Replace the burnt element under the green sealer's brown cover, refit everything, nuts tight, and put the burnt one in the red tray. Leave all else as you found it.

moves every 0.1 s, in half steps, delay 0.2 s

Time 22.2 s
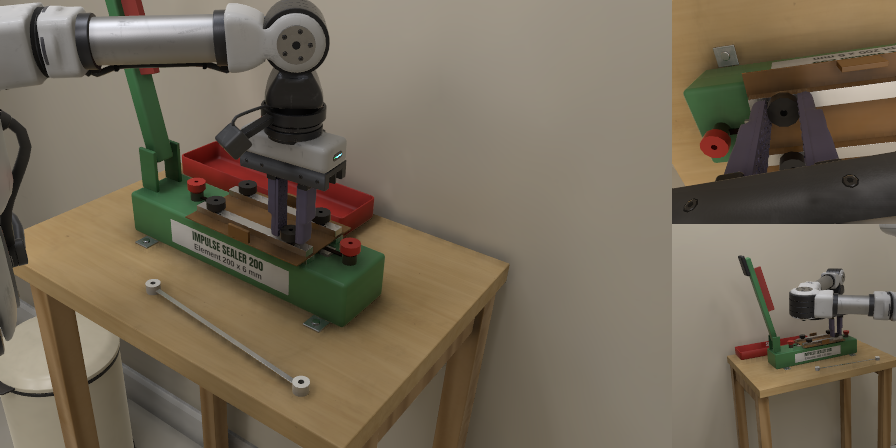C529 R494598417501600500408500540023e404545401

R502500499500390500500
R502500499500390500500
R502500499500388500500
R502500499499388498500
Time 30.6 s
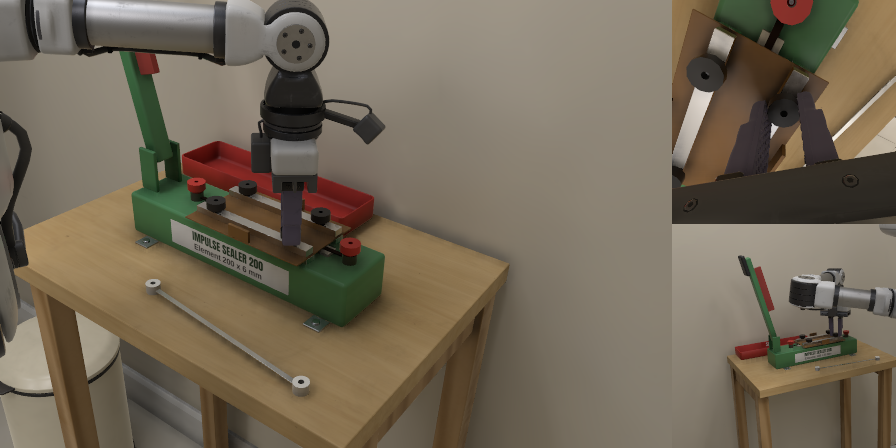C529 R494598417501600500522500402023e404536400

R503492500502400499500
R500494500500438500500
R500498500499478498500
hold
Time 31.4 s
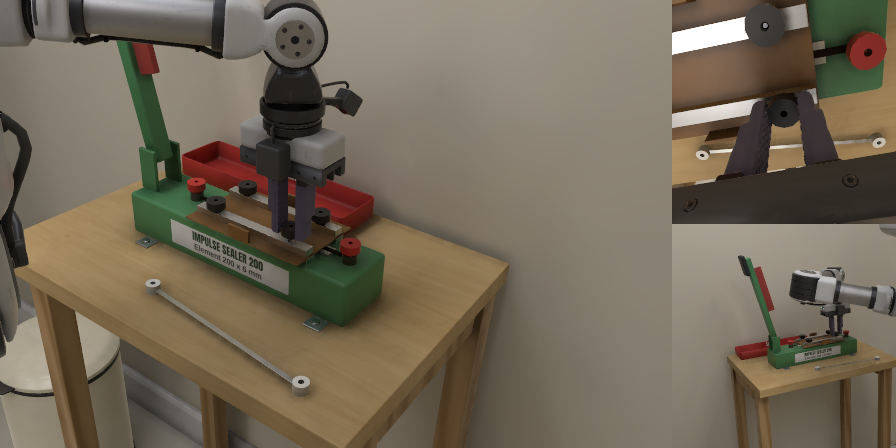C529 R494596417501600500584499446023e404532399

R500484500500518500500
R505480494500526500500
R511478484500532500500
R517484472501536502500
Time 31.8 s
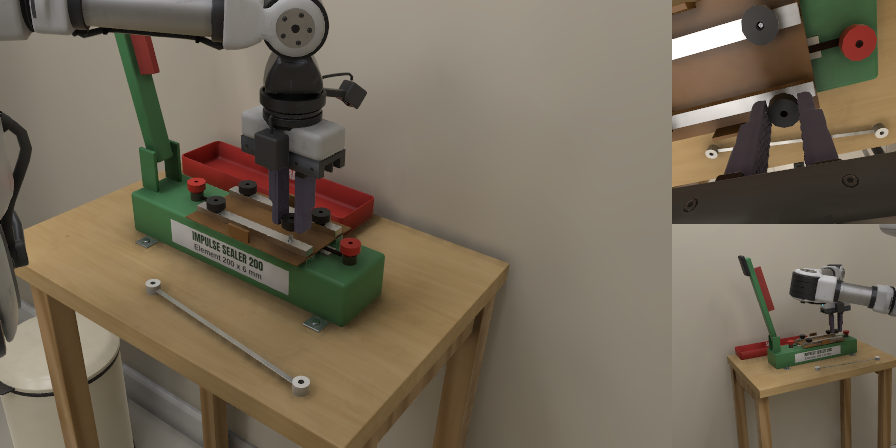C529 R494593417502600500579499439023e404531399

R522490463500536500500
R527494457500536500500
R530498454500536500500
R531500451500536500500
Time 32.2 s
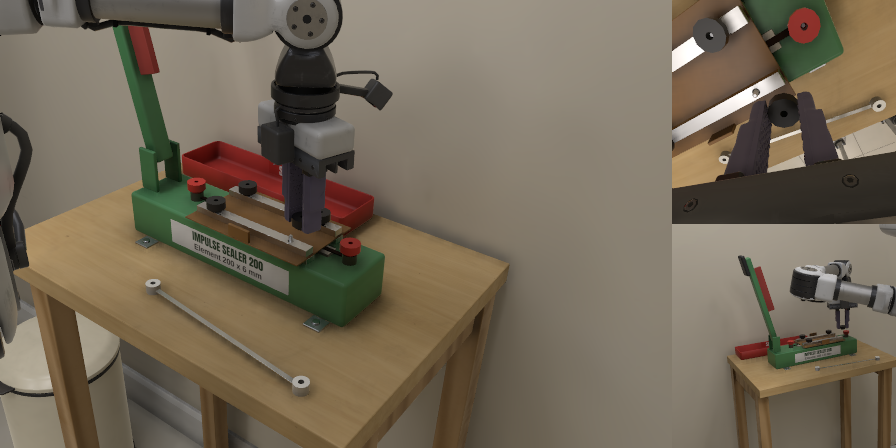C529 R497590411501600501563500422023e406530400

R531500451500536500500e529510515
R531500451500536500500
R530502454498536501500
R530508454498536501500
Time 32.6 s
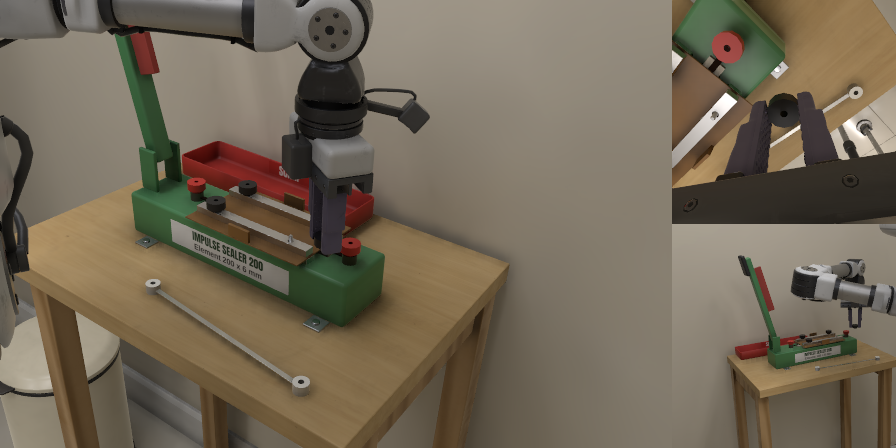C529 R504590401501600501539500408023e412531403

R527516457499536498500
R523530465499536498500
R516542475500534500500
R509550486500534500500
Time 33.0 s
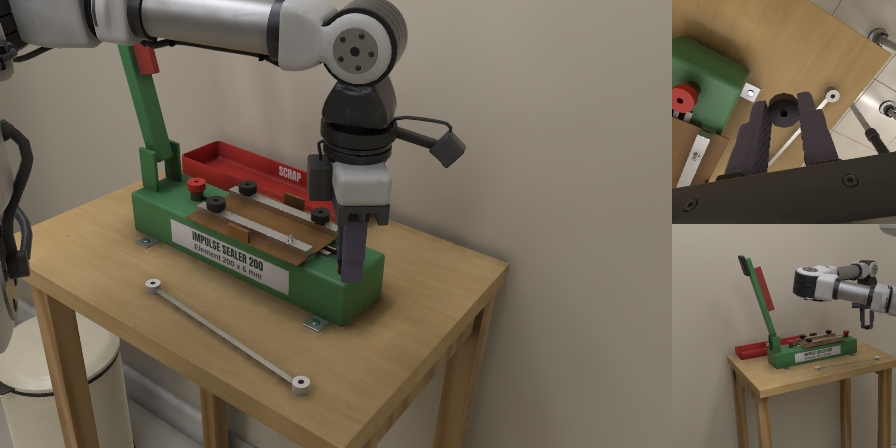C529 R510592390501600500513500401023e420532406

R504552495500536500500
R500550497500536500500
R500548500502536499500
R500544500502536499500
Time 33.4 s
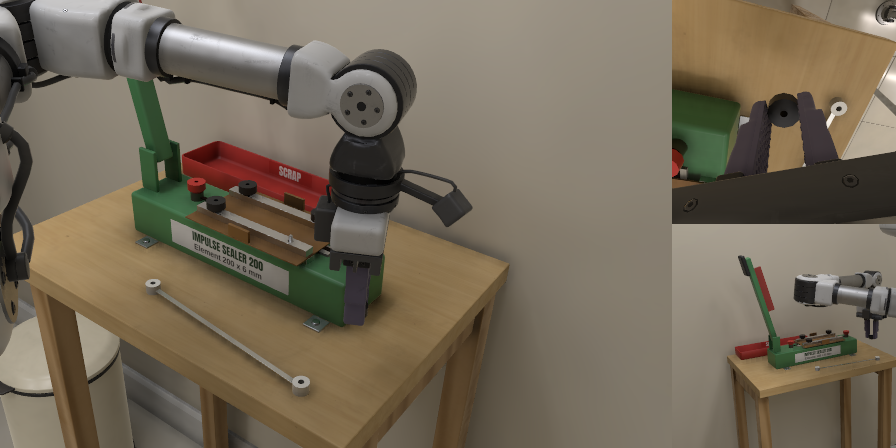C529 R512603387501600500482500402023e423538408

R500538500500536500500
R500532500500536500500
R500528500500534500500
R498522501500522500500
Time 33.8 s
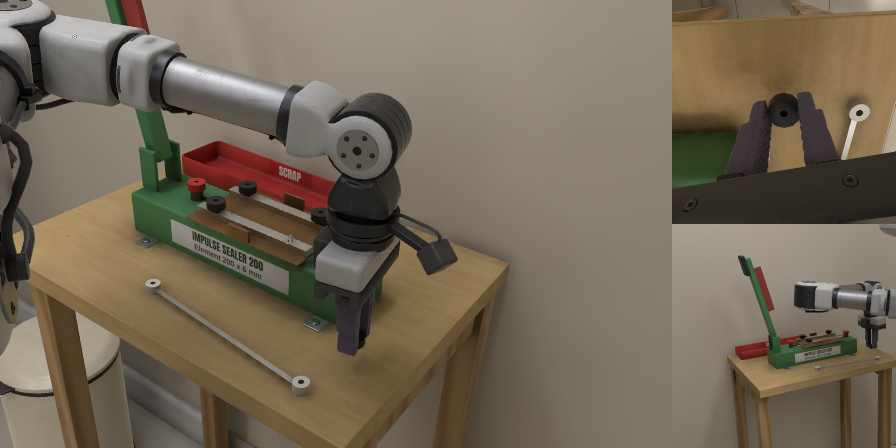C529 R512613387501600500456500410023e424544409

R498518501500512500500
R500512500
R500508500
R500504500
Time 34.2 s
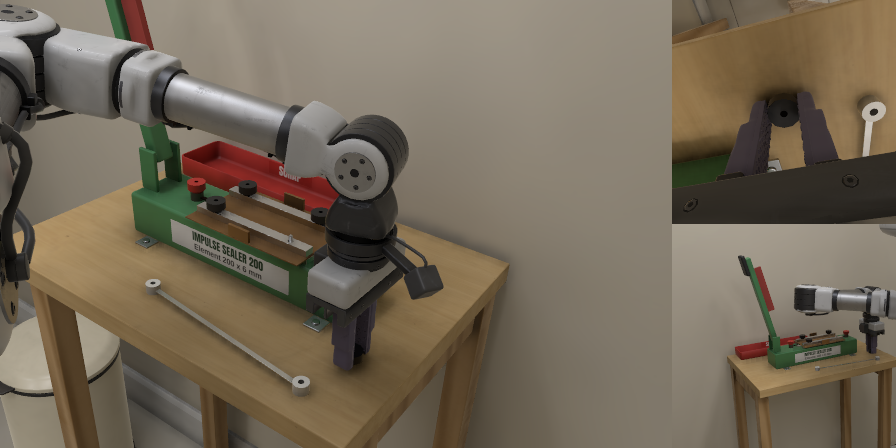C529 R512617387501600500443501418023e424546409

hold
hold
R500500500500500500513
hold
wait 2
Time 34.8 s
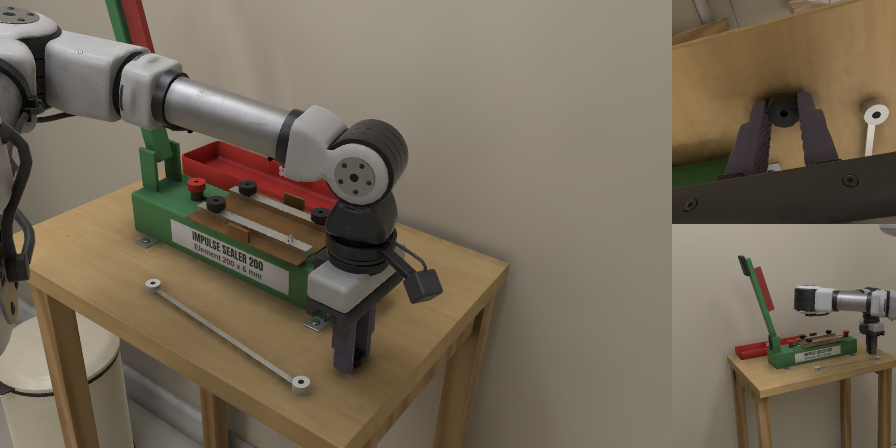C529 R512618387501600500443501418023e424547409

hold
hold
R500486500500504500500
R500470500500510500500
R500450500500522500500
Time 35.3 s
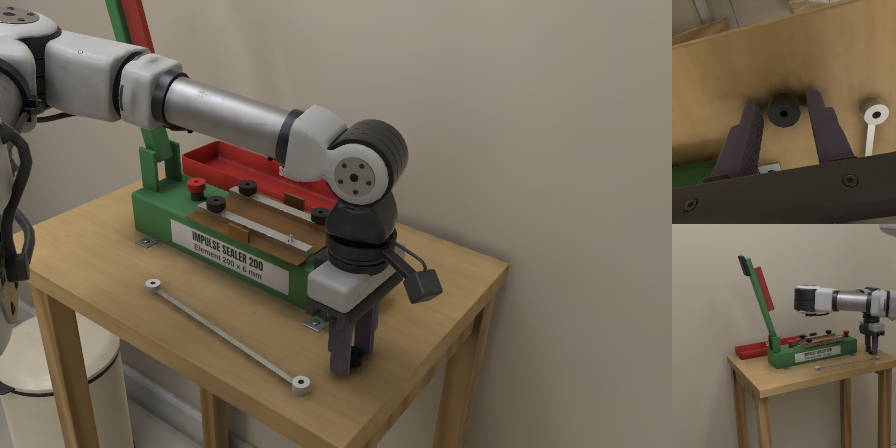C529 R512618387501600500443501418036e424547409

R500432500500532500500e499470496
R501418504500536500500e496468495
R497414512501538502500e491468494
R489430536501538502500e484476492
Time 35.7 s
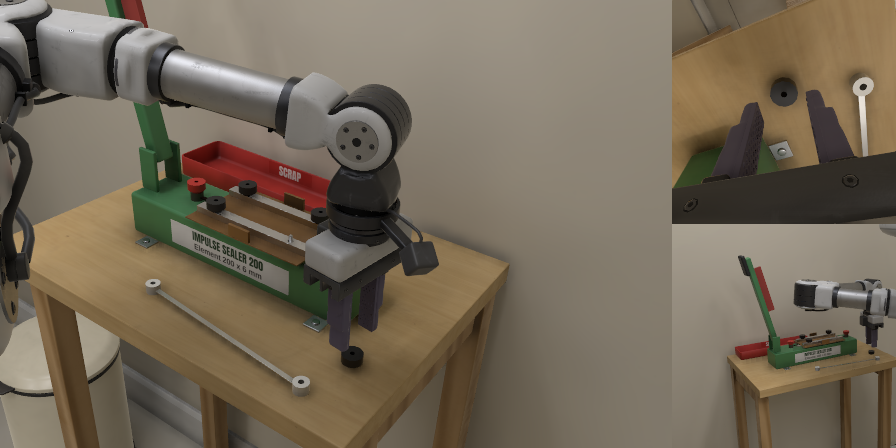C529 R512608387501600500431501428036e423541408

R484452562498536501500
R481476580498536501500
R478492587500538500500
R477500588500538500500
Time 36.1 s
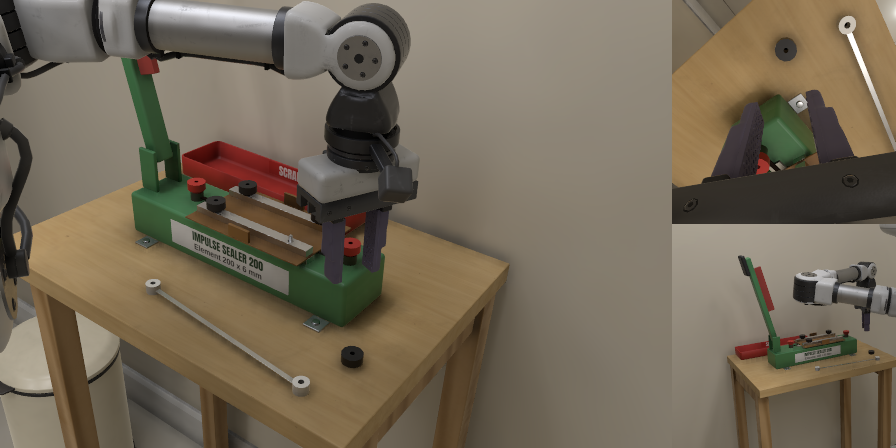C529 R511593392501600501415501447036e420537407

R477502585500538500500
R481502580501538502500
R483502571501538502500
R485502557500536500500
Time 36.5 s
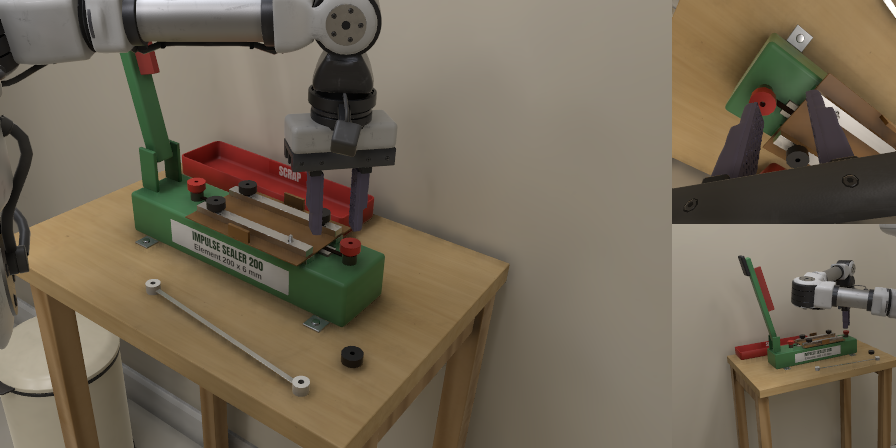C529 R506591414501600500403501477036e415539405

R488502544502536499500
R493502530502538499500
R497504520500536500500
R499502508501522502500
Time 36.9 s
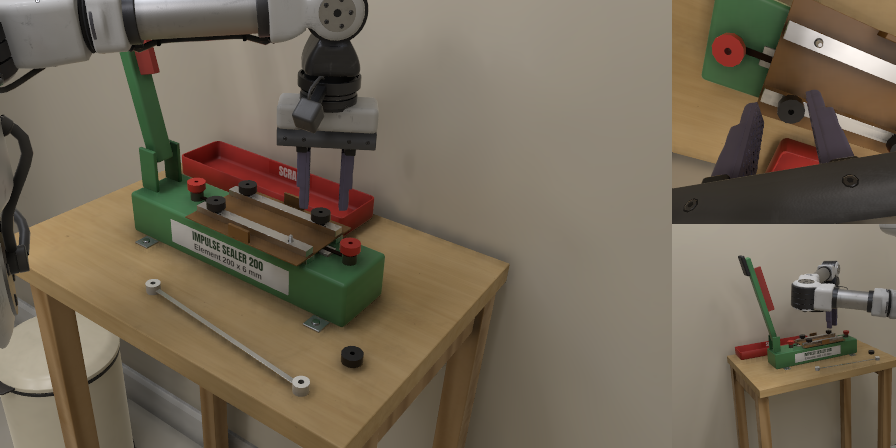C529 R503592427501600500400501504036e414541405

hold
R500500500
hold
R500502500
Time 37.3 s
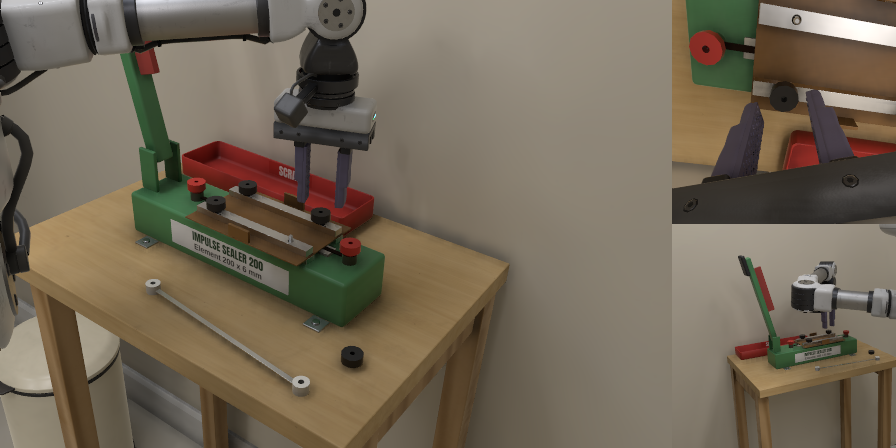C529 R502592429500600500402500522036e415542406

R500514500499500498500
R500526500
R500528500
R500522500
